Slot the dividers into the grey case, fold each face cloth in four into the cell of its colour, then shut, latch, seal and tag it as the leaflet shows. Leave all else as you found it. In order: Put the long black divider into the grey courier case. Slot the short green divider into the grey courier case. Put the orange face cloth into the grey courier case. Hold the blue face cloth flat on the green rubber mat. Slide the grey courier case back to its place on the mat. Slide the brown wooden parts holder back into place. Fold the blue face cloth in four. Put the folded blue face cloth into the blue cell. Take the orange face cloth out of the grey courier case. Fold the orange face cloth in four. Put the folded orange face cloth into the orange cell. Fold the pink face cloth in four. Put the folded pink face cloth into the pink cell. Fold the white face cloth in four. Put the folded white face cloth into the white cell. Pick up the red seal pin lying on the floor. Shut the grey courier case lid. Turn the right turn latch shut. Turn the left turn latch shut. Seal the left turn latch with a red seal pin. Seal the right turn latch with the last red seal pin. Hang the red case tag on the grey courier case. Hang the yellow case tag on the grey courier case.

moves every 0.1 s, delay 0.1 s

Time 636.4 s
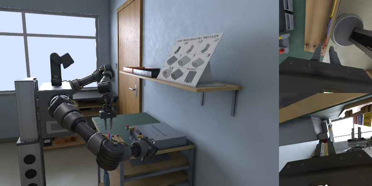C510 R504629561477514596403500477022e472600449 L446624593500600499408500460026e437527648

hold
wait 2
R500499497
R501497493
R502495488
R503494484499500499500
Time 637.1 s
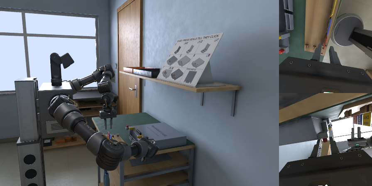C510 R504629559477514596403500477027e472599449 L446624593500600499408500460026e437527648

R502493482495500498500
R499492484491499497500
R496491487488498496500
R494490490485498496500
R494491492484498495500
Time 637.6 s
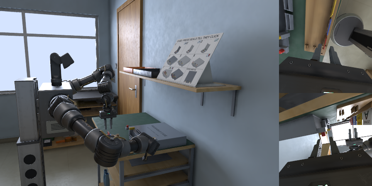C510 R505625551477525594403501476027e471591443 L446624593500600499408500460026e437527648

R494490492484498495500
R493490491484498495500
R493491491483498495500
R491493491483498495500
R490494491484498495500
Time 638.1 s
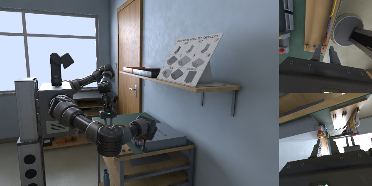C510 R501620547478553582404503472027e473580442 L446624593500600499408500460026e437527648

R488495491484498495500
R487497491483498495500
R487498490483498495500
R487498490484498495500
R487498490484498495500e509479511
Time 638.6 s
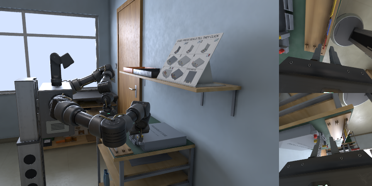C510 R495618541483578559405503468027e478570446 L446624593500600499408500460026e437527648

R487498490484498495500e510474512
R487497490484498495500e510474515
R486497490483498495500e512475518
R486498492483498495500e513473521
R485500493484498495500e511471525
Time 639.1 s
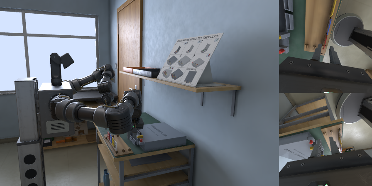C510 R488617535490594534407502464027e483557454 L446624593500600499408500460026e437527648

R483502495484498495500e512472529
R482503497484498495500e513474534
R484503498485499495500e512475535
R487504499488499496500e508477532
R491502499492499498500e504482523
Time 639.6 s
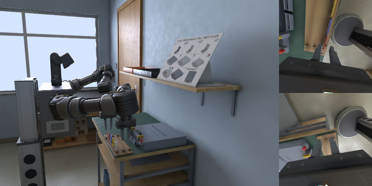C510 R480618533498600509408501462027e488546467 L446624593500600499408500460026e437527648

R494501499495499499500e502487515
hold
R499500500499500500500
hold
hold
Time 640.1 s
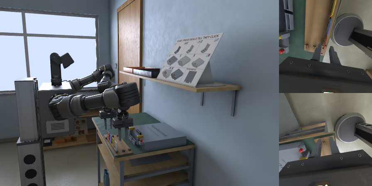C510 R478619533500600500408500461027e489540475 L446624593500600499408500460026e437527648

hold
L500501500500500500490
L500502500
L500504500
L499506500
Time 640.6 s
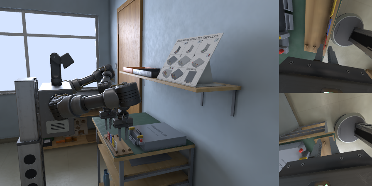C510 R478619533500600500408500461027e489540475 L446625593500600499408500460016e437528648

L499508500
L500509500
L500510499
L500510499
L500510499
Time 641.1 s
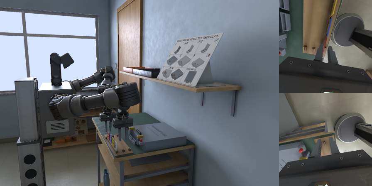C510 R478619533500600500408500461027e489540475 L446629593500600499408500460016e438531648

L500510500
L499509500501499500500
L499508500
L500505500
L500503500
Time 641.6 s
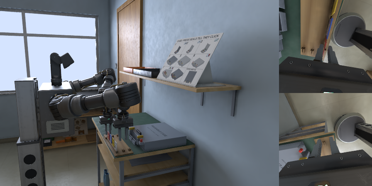C510 R478619533500600500408500461027e489540475 L446634593500600500409500459016e440535646

hold
hold
hold
L500499500500500500497
hold
L500500500500500500497
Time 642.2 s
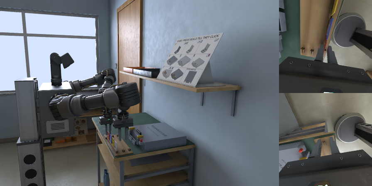C510 R478619533500600500408500461027e489540475 L446634593500600500409500459013e440535646

hold
L500500500500500500497
hold
L499500500500500500497
hold
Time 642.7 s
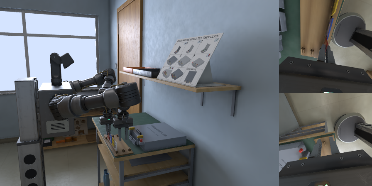C510 R478619533500600500408500461027e489540475 L446634593500600500409500459002e441535646

hold
hold
hold
L500500500500500500507
hold
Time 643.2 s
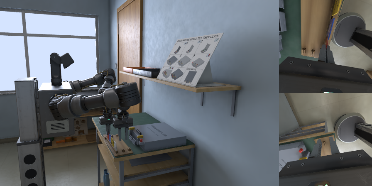C510 R478619533500600500408500461027e489540475 L446634593500600500409500459001e441535646

hold
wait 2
L500497500
L500494500
L500489500
L501485500
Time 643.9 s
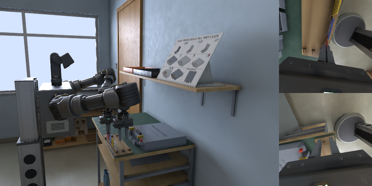C510 R478619533500600500408500461027e489540475 L446632593500600500409500459002e440534646

L503482501
L507482501
L514486502
L519491503
L523493504
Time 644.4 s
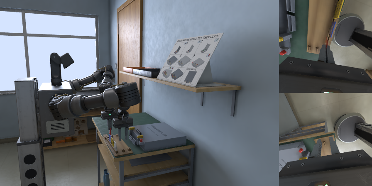C510 R478619533500600500408500461027e489540475 L450625593500600500409500460002e438529647

L524494504
L524495504
L524496504500501500500
L524498504
L524500504
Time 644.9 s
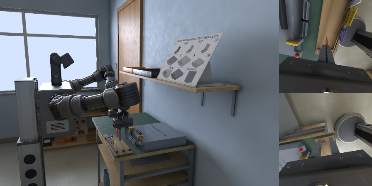C510 R478619533500600500408500461027e489540475 L464622596500600500408500460002e438528646

L524501504500501500500e502501493
L524500504e502500492
L524500504500501499500e502501492
L524501503499502499500
L524502504
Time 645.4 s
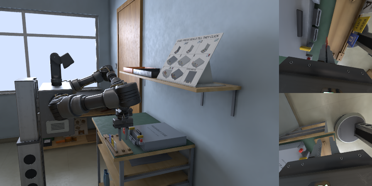C510 R478619533500600500408500461027e489540475 L476622598500600500407500462002e439529642

R500500500 L523503504500501500500
L519506504
L515507503
L509506503
L504505502
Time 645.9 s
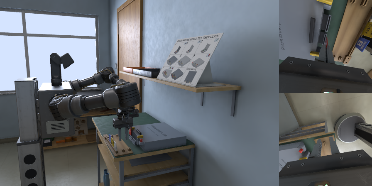C510 R478619533500600500408500461027e489540475 L485625600500600500407499463002e441533638

hold
L501501501
hold
L500500500
hold
L499501500
L500503499
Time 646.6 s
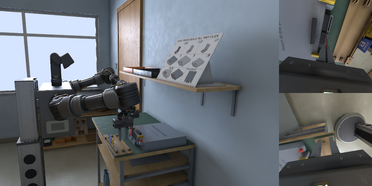C510 R478619533500600500408500461027e489540475 L486626600500600500407500463002e441533638

L501504499
L501505499
L500505499
L499505500
L499505500
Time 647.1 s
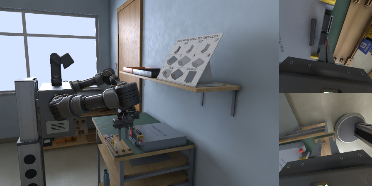C510 R478619533500600500408500461027e489540475 L486628600500600500407500463002e442535637

L500505500
L500505500
L500505500
L500505500
L500505500
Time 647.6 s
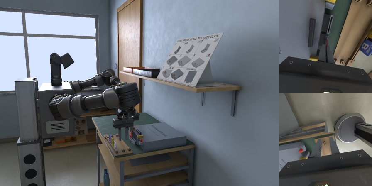C510 R478619533500600500408500461027e489540475 L486631600500600500407500463002e443537638

L500505500
L500505500
L500504500
hold
hold
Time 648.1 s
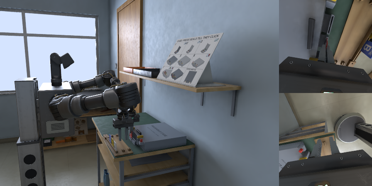C510 R478619533500600500408500461027e489540475 L486633600500600500407500463002e443538637

L499501500500500500516
hold
hold
hold
hold
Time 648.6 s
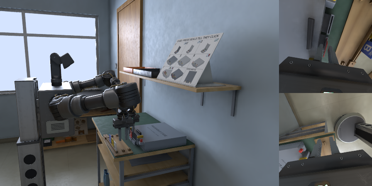C510 R478619533500600500408500461027e489540475 L486634599500600500407500463018e443539637

hold
hold
hold
hold
hold
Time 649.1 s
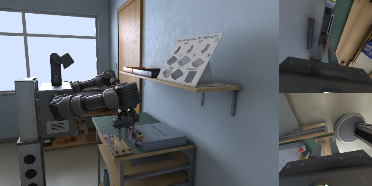C510 R478619533500600500408500461027e489540475 L486634599500600500407500463018e443539638

hold
R499500501500500500493 L500497500
R498500502e499494502 L500492500
R497500503e499491503 L500485501
R497500504e499490505 L499480502
